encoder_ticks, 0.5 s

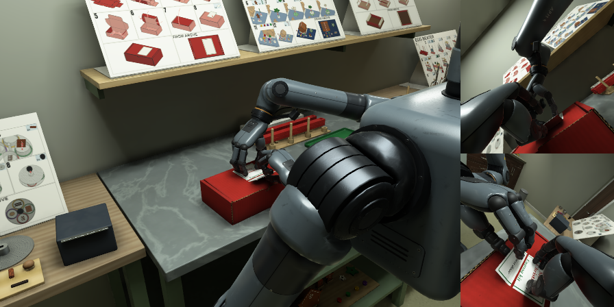R joints 57 36 -46 93 89 -75 -37, 567 6 85, 0 0 -100, -6 100 0, 32, tips 18 23 123, 26 72 125, 6 71 124, -13 40 67. L joints 16 25 -65 112 -67 -76 86, 500 -1 103, 82 6 -57, -57 -4 -82, 21, tips 16 -26 124, 25 -63 125, 6 -63 124, -13 -41 65. Torso joints 635. Base. Camera -171 525 555, 77 -47 -42, -54 -84 -5
2692,2460,1526,3103,3058,1196,1622,32,18,23,123,26,72,125,6,71,124,-13,40,67,2229,2337,1306,3322,1289,1182,3031,21,16,-26,124,25,-63,125,6,-63,124,-13,-41,65,635,0,0,2048

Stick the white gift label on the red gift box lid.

2686,2455,1520,3085,3055,1200,1606,36,14,21,124,26,72,125,6,76,126,-13,40,67,2211,2334,1291,3357,1275,1164,3007,15,16,-31,124,25,-62,124,6,-63,124,-13,-41,66,635,0,0,2048
